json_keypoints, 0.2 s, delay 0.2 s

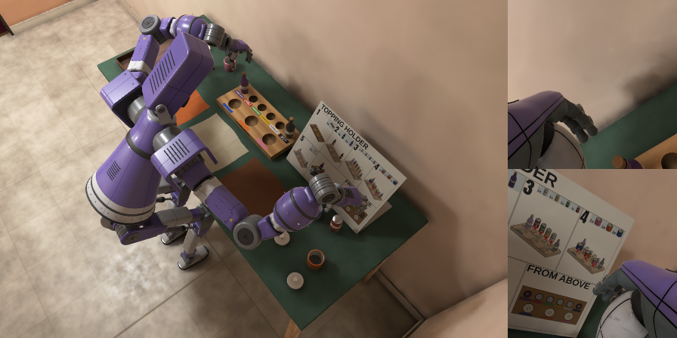R 436 -607 188, 0 0 -100, 92 -38 0, 96, tips 15 -12 123, 21 106 124, 4 106 125, -13 107 122. L 559 146 191, 0 0 -100, -100 -4 0, 64, tips 15 -7 124, 24 -86 125, 7 -86 126, -10 -40 66. Base. Camera -140 -892 1367, 31 42 -85, 80 -60 -1
{"right": {"points": [436.4, -606.5, 308.0, 382.8, -584.5, 188.0, 489.9, -629.2, 188.0], "thumb": [15.0, -12.1, 123.1], "index": [21.1, 105.7, 124.2], "middle": [4.0, 106.3, 125.3], "ring": [-12.5, 106.7, 121.6]}, "left": {"points": [558.2, 146.8, 311.1, 516.7, 144.8, 191.0, 600.6, 148.2, 191.3], "thumb": [14.6, -7.0, 124.3], "index": [23.7, -86.0, 125.4], "middle": [6.6, -86.0, 125.7], "ring": [-9.8, -40.0, 65.7]}, "base": [0.0, 0.0, 0.000]}

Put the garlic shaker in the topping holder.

{"right": {"points": [436.2, -606.5, 308.1, 382.6, -584.4, 188.1, 489.6, -629.0, 188.1], "thumb": [14.9, -12.0, 123.1]}, "left": {"points": [528.3, 214.9, 307.5, 487.5, 204.3, 187.5, 569.3, 225.7, 187.6], "thumb": [14.7, -6.4, 124.3], "index": [23.7, -86.2, 125.4], "middle": [6.6, -86.2, 125.7], "ring": [-9.8, -40.5, 65.0]}, "base": [-0.2, -0.1, 0.000]}
